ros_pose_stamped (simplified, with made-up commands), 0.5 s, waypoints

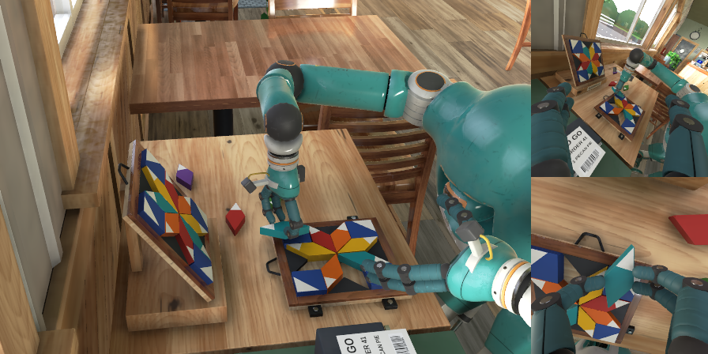R 508 -116 52, 2 6 -100, 4 -100 -6, 33, tips 0 -27 130, 12 24 131, -12 24 131. L 490 251 298, 20 -96 -21, -90 -26 35, 126, tips 0 75 145, 12 -74 147, -12 -74 147. Base. Camera 919 747 801, -33 -77 -55, -92 39 1
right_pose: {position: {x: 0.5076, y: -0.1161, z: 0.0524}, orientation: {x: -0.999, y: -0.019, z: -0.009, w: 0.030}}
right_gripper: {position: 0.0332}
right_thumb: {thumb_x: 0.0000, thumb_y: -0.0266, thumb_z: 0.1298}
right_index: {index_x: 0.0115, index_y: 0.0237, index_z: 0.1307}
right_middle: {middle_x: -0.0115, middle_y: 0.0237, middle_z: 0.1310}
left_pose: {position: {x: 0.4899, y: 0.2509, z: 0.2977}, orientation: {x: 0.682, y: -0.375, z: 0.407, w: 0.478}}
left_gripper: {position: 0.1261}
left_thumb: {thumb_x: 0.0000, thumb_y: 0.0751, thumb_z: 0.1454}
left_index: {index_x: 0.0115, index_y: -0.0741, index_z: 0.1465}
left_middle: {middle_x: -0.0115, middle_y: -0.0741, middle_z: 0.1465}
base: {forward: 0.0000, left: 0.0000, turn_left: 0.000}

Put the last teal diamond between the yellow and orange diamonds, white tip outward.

right_pose: {position: {x: 0.4919, y: -0.0273, z: 0.0505}, orientation: {x: -0.966, y: -0.250, z: -0.035, w: 0.062}}
right_gripper: {position: 0.0185}
right_thumb: {thumb_x: 0.0000, thumb_y: -0.0212, thumb_z: 0.1274}
right_index: {index_x: 0.0115, index_y: 0.0194, index_z: 0.1290}
right_middle: {middle_x: -0.0115, middle_y: 0.0194, middle_z: 0.1293}
left_pose: {position: {x: 0.4899, y: 0.2511, z: 0.2977}, orientation: {x: 0.682, y: -0.375, z: 0.407, w: 0.478}}
base: {forward: -0.0002, left: -0.0001, turn_left: 0.000}
